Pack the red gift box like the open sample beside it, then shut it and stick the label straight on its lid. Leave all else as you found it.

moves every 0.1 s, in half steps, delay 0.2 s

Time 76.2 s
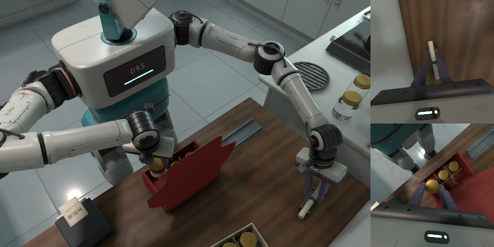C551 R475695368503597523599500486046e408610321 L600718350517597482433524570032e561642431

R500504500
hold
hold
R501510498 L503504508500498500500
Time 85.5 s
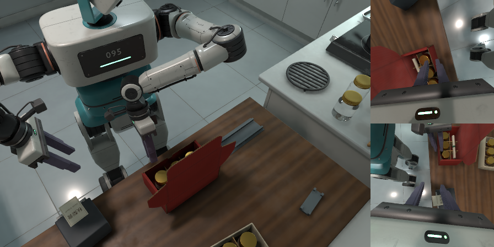C551 R417674359537591518545499411053e322624369 L468706380515595472457532585023e527620418

R498498504 B462499532
R496494509 B453499537
R501498503 B454499536
B463499529
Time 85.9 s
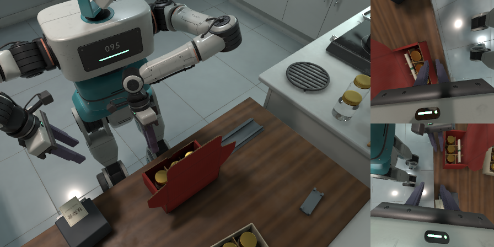C551 R419673373534591522554500416053e323624373 L468706399517595474449531580023e523620439

B479499517
R499502497
hold
hold
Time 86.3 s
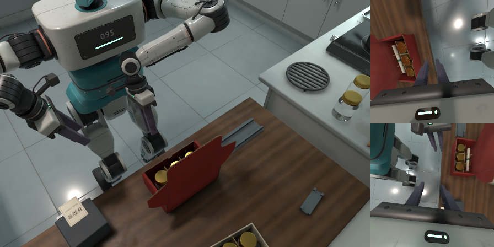C551 R419674379533591523557500418053e323624376 L466706407519595475446531578023e519620455

hold
hold
hold
hold
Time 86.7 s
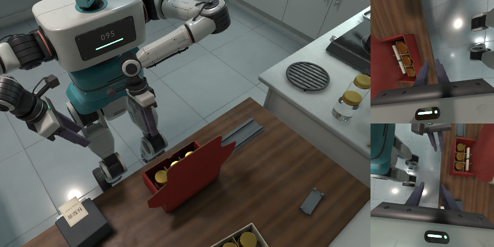C551 R419674379533591523557500418053e323624376 L466706407519595475446531578023e519620454

R516496486500500500494 L507484486497494505497
R536492469501500498486 L517466470495488511494
R558492451 L529446454493482519500
R573492438503498499478 L536432442491478522491
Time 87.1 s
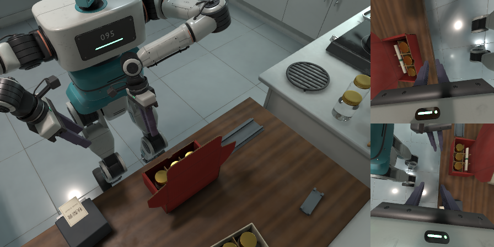C551 R422673375534591523557500418053e327622374 L468703404516595474441530575023e521619456

R579492432e583466468 L540424437490476524500
R577496426501498498493e583474472 L542422438489474526496
R573502425e584484475 L545420442489474526500
R571506424e587492478 L545420444490476524500
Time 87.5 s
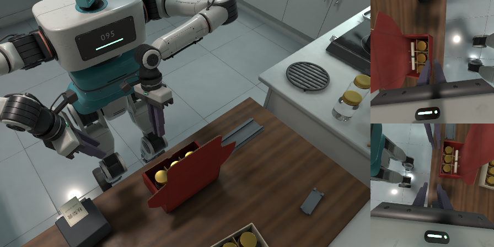C551 R439671361534591526559501419024e345615367 L476687391504595469424523561010e527618464

R570510421498500499500 L545422444492476525500
R570516421 L545422444491474527496
R571520424496500500500 L545422444489476526500
R570524427496500500497 L545424442489476526495
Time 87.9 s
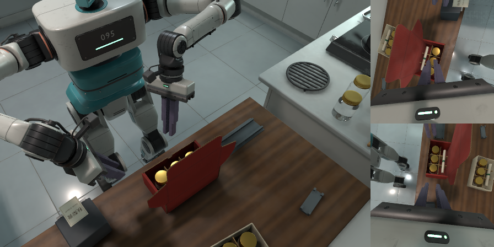C551 R454674344533590526559502419024e366615362 L486669379491592463411509544003e530617468

R557524443496500500500 L544432435491476527500
R539522461497500501500 L539440426491478527500
R519514480497500501500 L532456418489478526500
R505504494 L525474410489478526500
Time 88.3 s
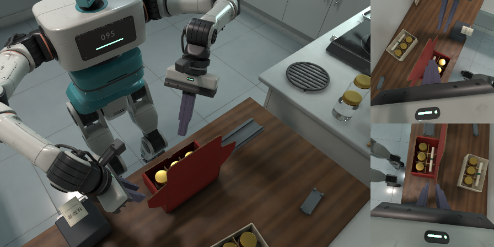C551 R467679332533591525560501420021e386621362 L496654364480587454404492527000e527617465

L510500411491478527500
L498520419492480525500
L493528443494486517500
L491526469495490511500
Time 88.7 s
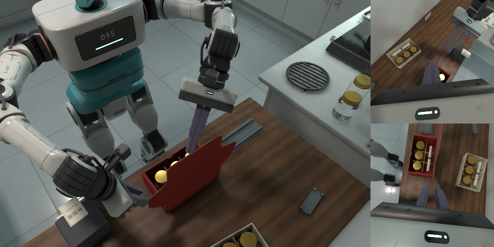C551 R467679332532591524560500420021e387621362 L498653346471579446404474513000e520621454

L493514487
hold
hold
hold
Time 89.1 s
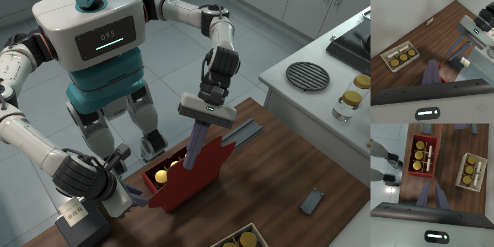C551 R467679332533591524560500420021e387621362 L497656342469576443405469510000e519624453

R508518506 L499508502
R514538512500502500500 L498518504
R522562518 L498528504499502502500
R526572520e510522498 L500532504
